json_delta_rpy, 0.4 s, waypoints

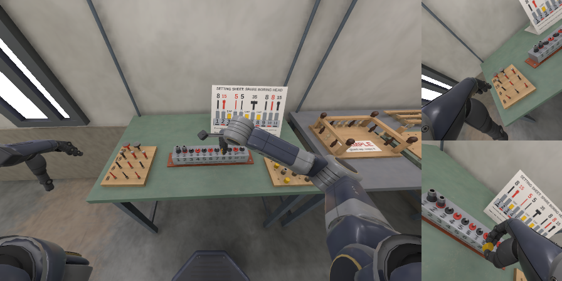R 515 -58 147, -1 0 -100, 100 4 -1, 13, tips 16 32 124, 24 59 125, 6 61 125, -10 43 56, -22 42 51. L 349 438 254, 0 0 -100, -100 0 0, 96, tips 15 12 123, 21 -106 124, 4 -106 125, -13 -107 122, -28 -104 102. Base. Head 0 46. Camera 114 1 615, 70 0 -72, 0 -100 0

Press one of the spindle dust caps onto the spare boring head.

{"right": {"position": {"x": 30.3, "y": 89.9, "z": 0.0}, "rotation": {"roll": 0.3, "pitch": 0.2, "yaw": 0.0}, "grip": 0.00, "thumb": {"thumb_x": 2.0, "thumb_y": 18.0, "thumb_z": -6.0}, "index": {"index_x": -2.0, "index_y": -9.0, "index_z": -3.0}, "middle": {"middle_x": -1.0, "middle_y": -9.0, "middle_z": -4.0}, "ring": {"ring_x": -0.9, "ring_y": -0.2, "ring_z": 0.0}, "little": {"little_x": 0.3, "little_y": 0.0, "little_z": 0.0}}, "left": {"position": {"x": -0.1, "y": 0.2, "z": 0.1}, "rotation": {"roll": 0.0, "pitch": -0.1, "yaw": 0.0}}, "base": {"forward": -0.1, "left": 0.1, "turn_left": 0.0}, "head": {"pan": -0.6, "tilt": 0.4}}
